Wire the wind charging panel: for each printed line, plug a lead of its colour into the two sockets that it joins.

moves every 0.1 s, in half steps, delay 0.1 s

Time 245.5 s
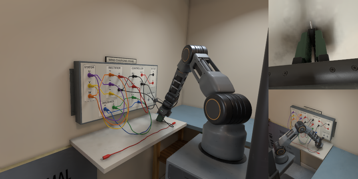C508 R546591503467591526561500579012e574481437

R561466431495502492500
R567464427493502493500
R559450435493502495500
R535426470496502496500
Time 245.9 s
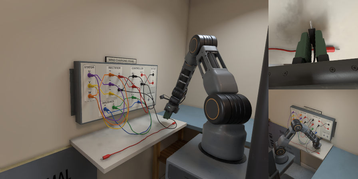C508 R557582491470592524562500579012e579471425

R509406507
R489398531500502500500
R480398540502504502500
R477400547502504502500
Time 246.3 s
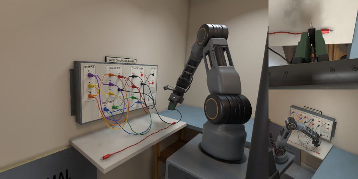C508 R561564490472593523563500578012e581463413

R473404549502504502500
R469410550502506502500
R467414550502506502500
R467418550502506504500
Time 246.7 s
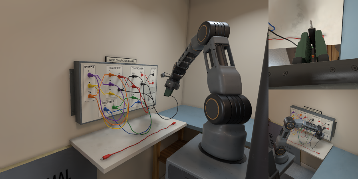C508 R554541502471592526566500575012e580463411

R467422548
R469424546502502502500
R468428544502502502500
R470434539502502504500
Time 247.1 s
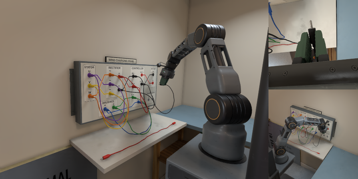C508 R548526510471592527568500574012e578464415

R475444533502502504500
R486466520502502502500
hold
hold
